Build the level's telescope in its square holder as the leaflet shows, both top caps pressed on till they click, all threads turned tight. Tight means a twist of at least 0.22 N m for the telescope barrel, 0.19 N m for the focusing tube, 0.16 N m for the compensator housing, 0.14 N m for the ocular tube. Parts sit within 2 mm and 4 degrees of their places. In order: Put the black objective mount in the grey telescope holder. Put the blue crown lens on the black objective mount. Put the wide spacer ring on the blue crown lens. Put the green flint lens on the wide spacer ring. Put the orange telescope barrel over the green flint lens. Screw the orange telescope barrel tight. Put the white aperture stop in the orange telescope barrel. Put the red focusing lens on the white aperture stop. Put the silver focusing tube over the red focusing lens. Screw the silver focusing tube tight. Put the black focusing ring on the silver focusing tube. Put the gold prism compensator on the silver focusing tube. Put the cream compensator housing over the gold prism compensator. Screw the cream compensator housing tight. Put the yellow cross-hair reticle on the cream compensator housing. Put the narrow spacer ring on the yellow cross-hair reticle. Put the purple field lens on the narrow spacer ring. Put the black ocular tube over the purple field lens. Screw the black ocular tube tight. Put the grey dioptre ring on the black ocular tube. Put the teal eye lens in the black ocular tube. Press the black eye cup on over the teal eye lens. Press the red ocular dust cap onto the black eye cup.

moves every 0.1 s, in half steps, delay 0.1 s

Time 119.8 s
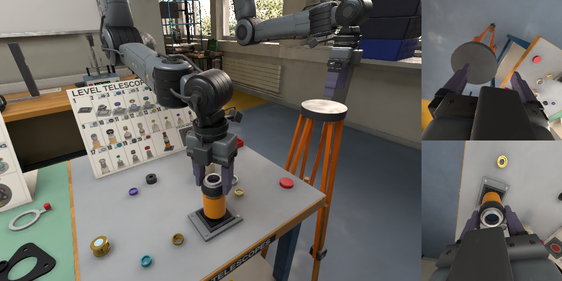C528 R498582346500600500412500547056e439511411 L595552419500600500433500426094e538508488

hold
R500504500
hold
hold
R500500500500500500511
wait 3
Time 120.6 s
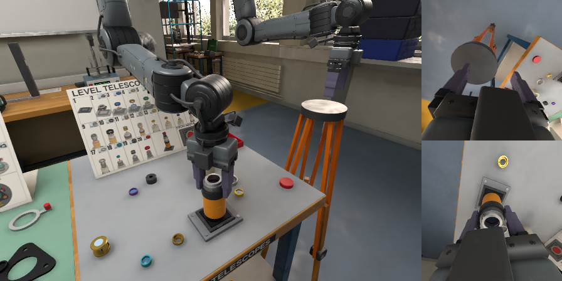C528 R498584346500600500411500546056e438511410 L595552419500600500433500426094e538508488

hold
hold
R500492500
R500476500
R496456500500498500500
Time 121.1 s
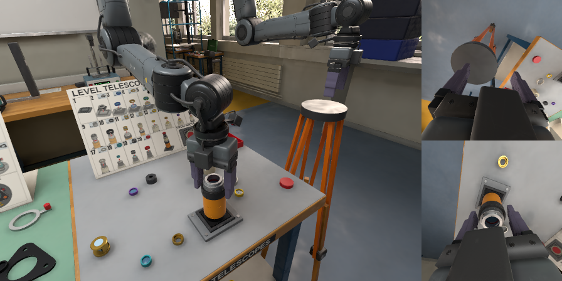C528 R498583346500600500411500546067e439511411 L595552419500600500433500426094e538508488

R490436497500494500500
R473436490500488500495
R453454485500480502500
R435480480500472502491
R421508475500468500500
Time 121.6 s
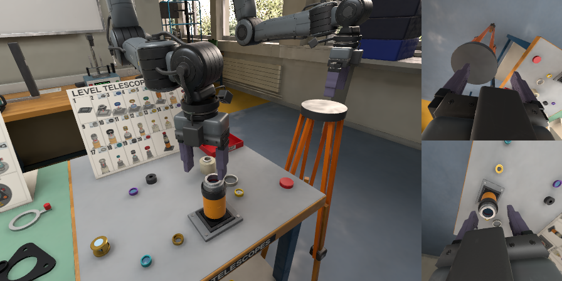C528 R491569343500600500406500535067e442511418 L595552419500600500433500426094e538508488

R414528472500464500489
R412538472502464502500
R414542472500464502495
R416544473500464500500
R413544474500462500500
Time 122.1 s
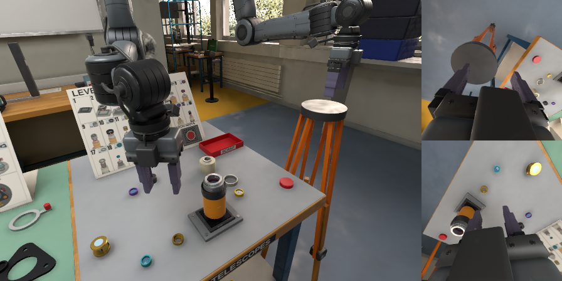C528 R470576336500600500400500505049e438512416 L595552419500600500433500426094e538508488

R416544473500462500500e442494462
R416544473500464500500
R418544473500466500500
R427540477500468500500
R439534482500472500500
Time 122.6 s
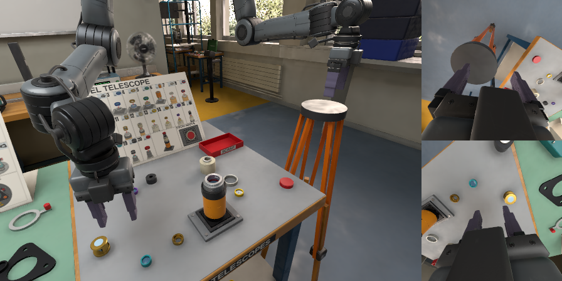C528 R444590328500600501406500467049e420508404 L595552419500600500433500426094e538508488

R455528485498482500500
R473520490498490500500
R488514497
R496506498
hold
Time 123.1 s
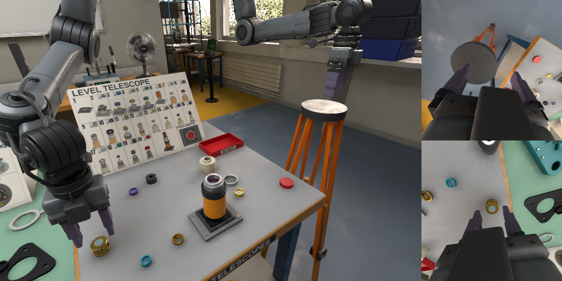C528 R436596326500600500410500456049e414506400 L595552419500600500433500426094e538508488

hold
R500512502
R502528502
R502540500
R500540498
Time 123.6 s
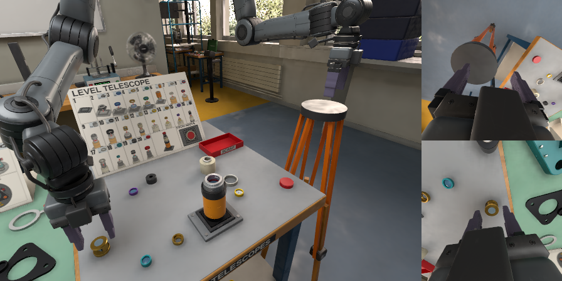C528 R436600326500600500410500456049e414506398 L595552419500600500433500426094e538508488

R500532500
R500522502
R500510500
hold
hold
